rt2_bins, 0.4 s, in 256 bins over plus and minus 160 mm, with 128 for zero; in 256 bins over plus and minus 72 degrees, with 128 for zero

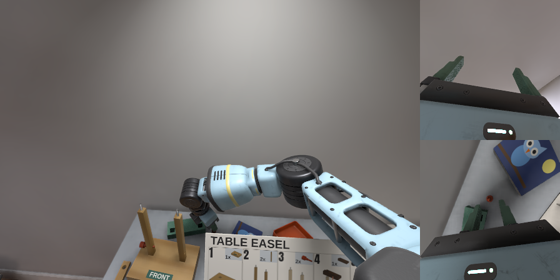R 530 -224 60, 7 -33 -94, -98 -21 0, 40. L 699 308 776, 99 -16 -2, 14 93 -33, 110. Base. Camera 118 -37 656, 81 -36 -46, -41 -91 0

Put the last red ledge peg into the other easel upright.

0 130 121 106 128 128 128 163 128 128 128 128 128 128 0 128 128 128
